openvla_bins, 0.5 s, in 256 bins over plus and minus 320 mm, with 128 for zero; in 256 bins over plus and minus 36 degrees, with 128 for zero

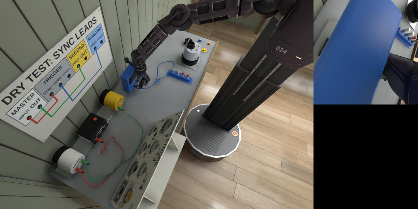R -104 -102 984, -35 84 42, 60 -14 79, 0, tips 11 33 105, 19 50 107, 6 41 105, -8 36 47, -18 35 43. Base. Camera 1644, 5 -49 -87

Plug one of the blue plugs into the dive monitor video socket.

134 131 127 128 128 128 0 128 128 128 128 128 128 128 128 128 128 128 128 128 128 128 128 128 128
